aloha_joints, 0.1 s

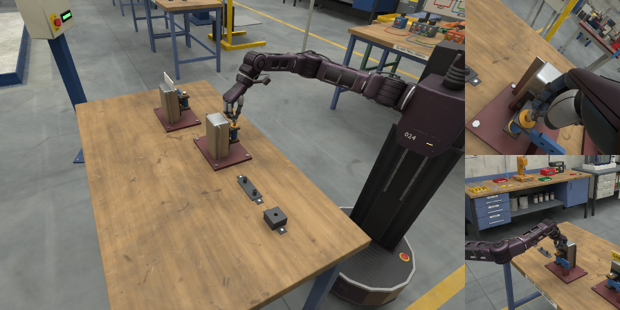R joints 114 75 -103 67 97 -64 3, 520 -508 159, 4 12 -99, 98 -19 2, 3, tips 12 32 104, 20 47 106, 5 48 106, -9 34 55, -18 33 50. Torso joints 591. Base. Camera 1126 95 681, -55 -55 -64, -72 69 3
[1.987, 1.314, -1.795, 1.166, 1.684, -1.112, 0.057, 0.03, 0.012, 0.032, 0.104, 0.020, 0.047, 0.106, 0.005, 0.048, 0.106, -0.009, 0.034, 0.055, -0.018, 0.033, 0.050, 0.591, 0.000, 0.000, 0.000]

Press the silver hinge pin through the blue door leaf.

[1.951, 1.323, -1.805, 1.179, 1.691, -1.078, 0.059, 0.04, 0.013, 0.031, 0.105, 0.020, 0.047, 0.106, 0.005, 0.045, 0.105, -0.009, 0.034, 0.055, -0.018, 0.033, 0.050, 0.590, 0.000, 0.000, 0.000]
